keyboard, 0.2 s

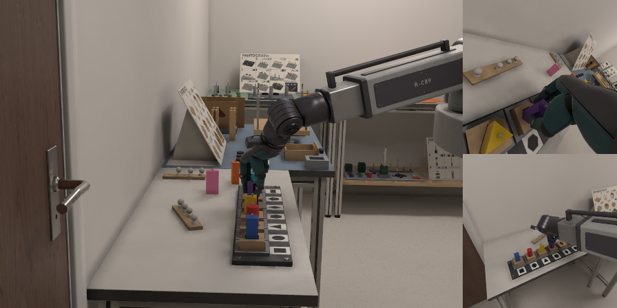R 60 422 1489, 1 100 1, -50 -1 86, 23, tips 15 27 122, 24 66 123, 6 65 123, -8 29 65, -17 31 57. Base. Camera 504, 0 22 98, 100 -2 0

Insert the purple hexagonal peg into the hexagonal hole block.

> f5 s1 x15
